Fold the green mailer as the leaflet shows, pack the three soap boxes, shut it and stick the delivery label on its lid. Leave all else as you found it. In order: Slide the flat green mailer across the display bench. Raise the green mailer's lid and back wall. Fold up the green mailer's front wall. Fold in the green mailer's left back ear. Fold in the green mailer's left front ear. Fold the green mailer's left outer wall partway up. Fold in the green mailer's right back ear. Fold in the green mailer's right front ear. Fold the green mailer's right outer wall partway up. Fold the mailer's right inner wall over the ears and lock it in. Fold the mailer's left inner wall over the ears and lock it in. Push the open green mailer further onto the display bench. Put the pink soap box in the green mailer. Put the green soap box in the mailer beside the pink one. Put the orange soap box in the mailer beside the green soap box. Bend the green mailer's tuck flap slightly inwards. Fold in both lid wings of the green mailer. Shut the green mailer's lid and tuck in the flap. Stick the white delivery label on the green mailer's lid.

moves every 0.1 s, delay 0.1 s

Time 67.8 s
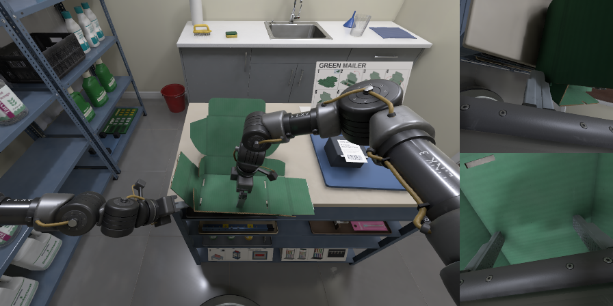C548 R513656344488599501496500400110e572557329 L470646327557567547577436498000e369579290 E500548

L518489506e513484523
L513493504497502500500e511489517
L504500502499500500500
R502512498 L495504500501499499500
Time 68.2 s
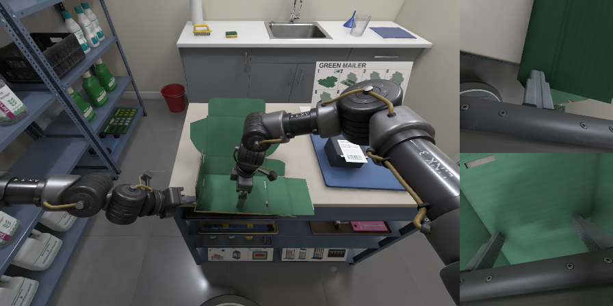C548 R512656344488599501496500400110e572557328 L475643328558569543577436498000e372575296 E500548

L486512498504497500500
L480518496506496502500
L479522495507495505500
L480522495507495506500
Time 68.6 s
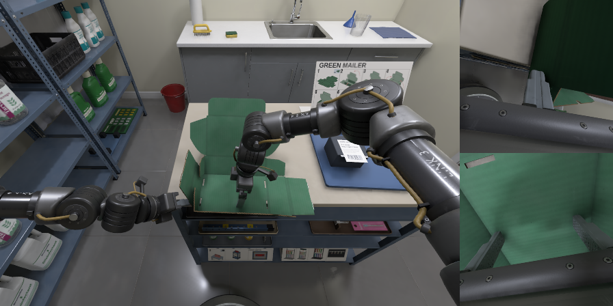C548 R512656344488599501496500400110e572557328 L469647327556567549578437498000e369579290 E500548

L486518496505496506500
L490513498503497504500
L496507500
L499504501501499501500
